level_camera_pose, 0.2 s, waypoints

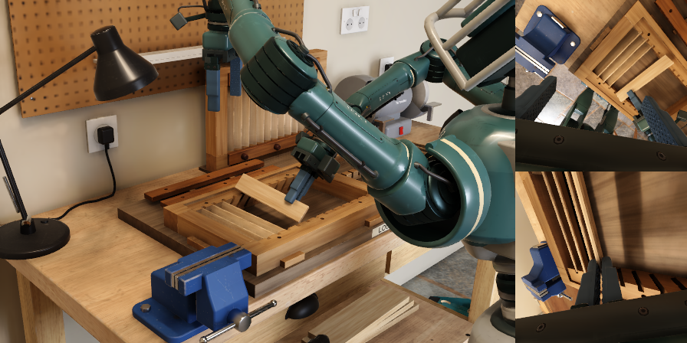R 84 517 1197, -51 76 -39, 55 64 53, 5. L -54 274 1099, 0 100 0, 28 0 96, 110. Base. Camera 621, 1 36 93, 100 -2 0
R521629549449576461555564553005 L487569525500600500528500596110 B500500500

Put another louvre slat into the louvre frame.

R520631548449576461555564553000
